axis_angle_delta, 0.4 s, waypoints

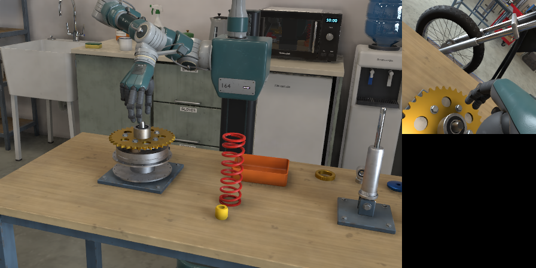R 563 -163 187, 0 0 -100, 100 0 0, 66, tips 15 7 124, 23 87 126, 6 87 125, -10 40 66, -21 39 60. Camera 1642 285 539, -91 -23 -33, -26 96 3

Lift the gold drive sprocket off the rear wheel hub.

position: 0.3 0.1 -2.3; rotation: 0.39 -0.91 -0.13 0.4; gripper: 6.6; thumb: 0.0 0.0 0.0; index: 0.0 0.0 0.0; middle: 0.0 0.0 0.0; ring: 0.0 0.0 0.0; little: 0.0 0.0 0.0
